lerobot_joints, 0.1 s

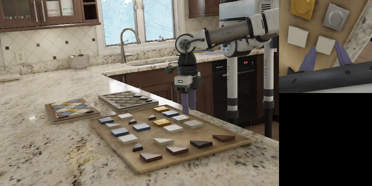R joints -84 105 91 129 79 79 19, 592 117 65, 0 0 -100, -89 -46 0, 45. Torso joints 687. Base. Camera 1201 925 348, -45 -87 -21, -88 48 -9
{"j1.pos": -83.7, "j2.pos": 105.5, "j3.pos": 91.2, "j4.pos": 129.2, "j5.pos": 78.7, "j6.pos": 79.0, "j7.pos": 18.6, "grip.pos": 41, "t1.pos": 686.9, "forward.pos": 0.0, "left.pos": 0.0, "turn_left.pos": 0.0}

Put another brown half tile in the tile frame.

{"j1.pos": -88.3, "j2.pos": 104.0, "j3.pos": 91.8, "j4.pos": 124.6, "j5.pos": 79.6, "j6.pos": 80.3, "j7.pos": 24.3, "grip.pos": 41, "t1.pos": 688.7, "forward.pos": 0.0, "left.pos": 0.0, "turn_left.pos": 0.0}
